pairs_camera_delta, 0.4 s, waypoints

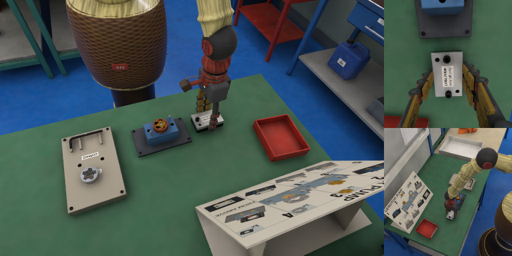R 49 -30 767, -5 61 79, -37 -75 55, 55. Base. Camera 619, 5 -60 -80

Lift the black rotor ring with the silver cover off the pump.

position x=+0 y=+1 z=+2 rotation rx=+0.3 ry=-0.1 rz=+0.3 grip=-9 | base forward=+0 left=+0 turn_left=+0.0
